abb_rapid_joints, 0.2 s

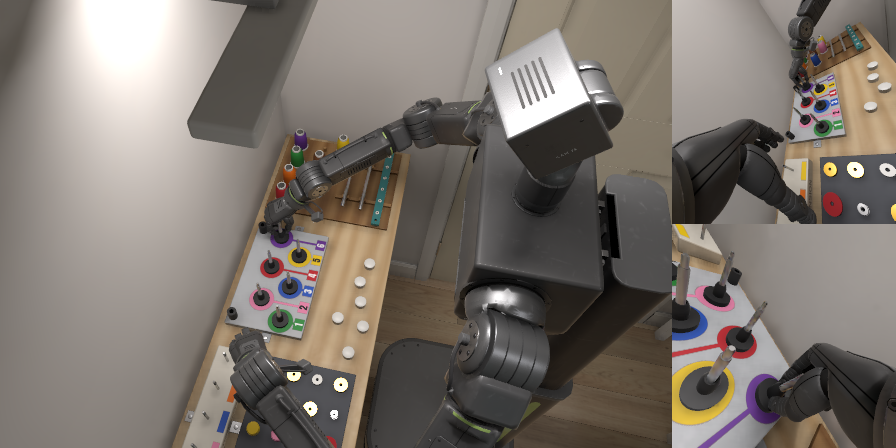R joints 31 41 -57 84 39 -39 17, 534 -198 42, 0 0 -100, 91 41 0, 6, tips 13 26 104, 13 51 106, 6 37 56, -8 36 49, -18 34 45. L joints 17 47 -26 115 63 -69 -19, 452 188 196, 0 0 -100, -57 82 0, 81, tips 13 10 103, 18 -89 104, 3 -89 105, -11 -90 102, -24 -88 86. Torso joints 819. Base. Camera 236 504 1201, 12 -54 -83, -98 -21 0
T_ROB_R: MoveAbsJ [31.2,40.9,-57.4,83.6,39.4,-38.6,17.2], vmax, fine, tool0;
T_ROB_R: g_MoveTo 5.7;
T_ROB_R: Set_thumb [12.9,25.9,104.5];
T_ROB_R: Set_index [13.1,51.3,105.7];
T_ROB_R: Set_middle [5.5,37.1,55.9];
T_ROB_R: Set_ring [-8.3,35.7,49.1];
T_ROB_R: Set_little [-18.1,33.9,44.9];
T_ROB_L: MoveAbsJ [17.4,47.1,-25.5,115.1,63.3,-69.3,-19.1], vmax, fine, tool0;
T_ROB_L: g_MoveTo 80.6;
T_ROB_L: Set_thumb [12.6,10.3,103.3];
T_ROB_L: Set_index [17.7,-89.0,104.3];
T_ROB_L: Set_middle [3.3,-89.5,105.3];
T_ROB_L: Set_ring [-10.6,-90.1,102.1];
T_ROB_L: Set_little [-23.7,-87.9,85.8];
Set_torso [819.2];
Set_base [0.0,0.0,0.0];

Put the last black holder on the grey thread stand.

T_ROB_R: MoveAbsJ [31.1,40.4,-57.7,82.5,39.5,-37.8,16.8], vmax, fine, tool0;
T_ROB_R: g_MoveTo 7.7;
T_ROB_R: Set_thumb [12.9,23.9,104.5];
T_ROB_R: Set_index [13.1,53.2,105.7];
T_ROB_R: Set_middle [5.5,37.1,55.4];
T_ROB_R: Set_ring [-8.4,35.7,49.1];
T_ROB_R: Set_little [-17.8,33.8,45.0];
